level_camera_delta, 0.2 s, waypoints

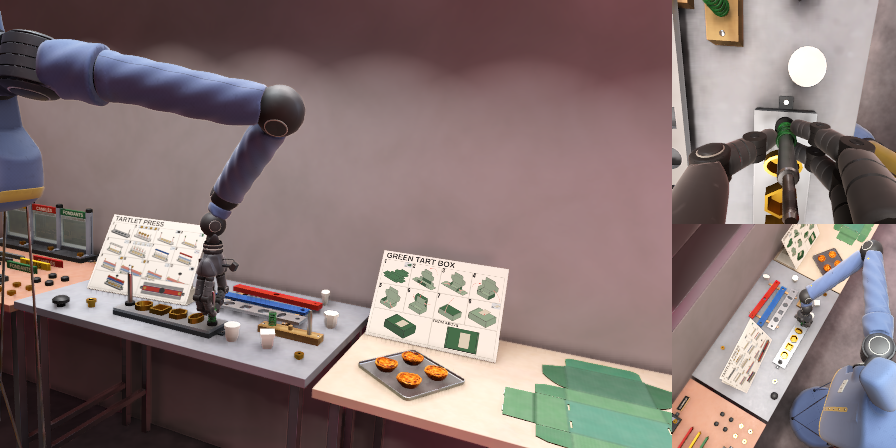R -345 542 1446, 3 100 -2, -37 -1 -93, 13, tips 0 -19 176, 15 17 178, -15 16 178. Base. Camera 1419, 1 17 99, 100 -7 0

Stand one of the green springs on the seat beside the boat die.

R500499500500500500502t500498500i500502500m500502500 B500500500
